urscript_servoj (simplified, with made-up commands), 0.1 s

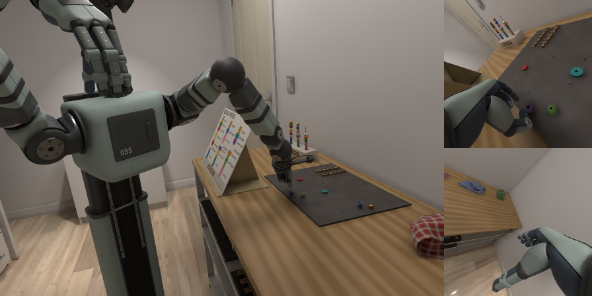R joints 158 27 53 78 75 -31 -44, 517 -222 467, 0 0 -100, 100 0 0, 81, tips 13 -10 103, 18 89 104, 3 90 105, -11 90 102. L joints 116 -11 -32 116 1 -20 127, 348 433 35, 13 11 -99, 70 -71 1, 12, tips 15 -22 90, 14 -56 91, 5 -37 62, -9 -34 55. Torso joints 731. Base. Camera 886 -377 482, -70 65 -28, 70 71 -9
right: servoj([2.7643, 0.4682, 0.9295, 1.3606, 1.3114, -0.5480, -0.7636])
right: rq_move(0)
right: set_thumb([0.013, -0.010, 0.103])
right: set_index([0.018, 0.089, 0.104])
right: set_middle([0.003, 0.090, 0.105])
right: set_ring([-0.011, 0.090, 0.102])
left: servoj([2.0280, -0.1944, -0.5572, 2.0234, 0.0257, -0.3577, 2.2181])
left: rq_move(218)
left: set_thumb([0.015, -0.022, 0.090])
left: set_index([0.014, -0.056, 0.091])
left: set_middle([0.005, -0.037, 0.062])
left: set_ring([-0.009, -0.034, 0.055])
set_torso([0.731])
set_base([0.000, 0.000, 0.0000])

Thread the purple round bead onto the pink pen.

right: servoj([2.7636, 0.4671, 0.9293, 1.3595, 1.3110, -0.5481, -0.7637])
left: servoj([1.9931, -0.1763, -0.5537, 1.9875, 0.0310, -0.3554, 2.2248])
left: rq_move(219)
set_base([0.000, 0.000, -0.0003])
